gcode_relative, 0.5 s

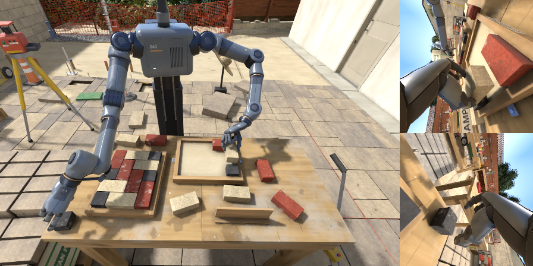R 725 -499 83, -5 -60 -80, 97 -23 11, 50, tips 17 1 123, 28 92 125, 6 44 75, -13 40 66. L 573 238 104, 67 -17 -73, 13 98 -11, 32, tips 16 -13 124, 26 -78 125, 6 -45 64, -13 -42 57. Base. Camera 1111 -86 759, -70 21 -68, 24 97 4

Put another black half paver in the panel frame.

T1 G91 G1 X0.0 Y0.0 Z0.0 A0.0 B0.0 C0.0 S50.0
T2 G91 G1 X0.0 Y0.0 Z-20.3 A0.0 B0.0 C0.0 S17.3
